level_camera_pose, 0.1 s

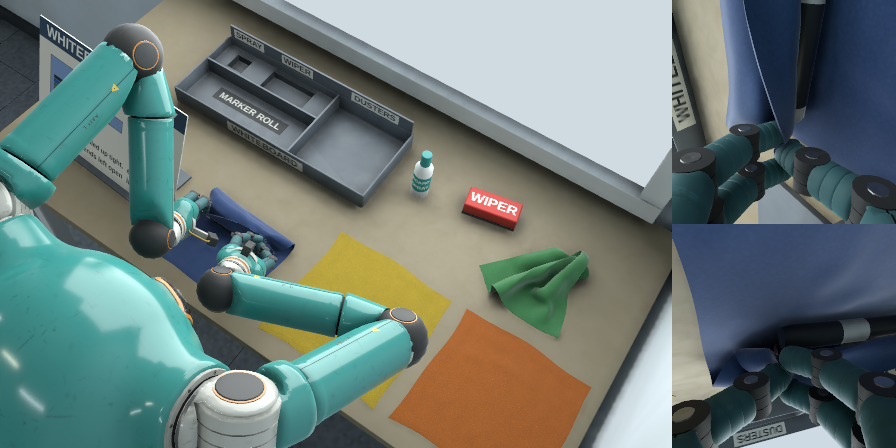R -116 1226 710, 19 66 73, -89 -20 40, 0, tips 0 -5 144, 12 6 146, -12 4 146. L -239 1228 793, 17 70 69, -45 68 -58, 0, tips 0 3 145, 12 -5 148, -12 -1 146. Base. Camera 1264, 2 85 53, 100 -3 0
R471806428519566573411480540000t500500500i500500500m500500500 L440807448517570569455568442000t500500500i500500500m500500500 B500500500

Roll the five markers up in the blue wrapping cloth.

R471807427519566572411481541000t500523485i500481490m500481490 L440808448517571568455567441000t500475484i500523487m500519489
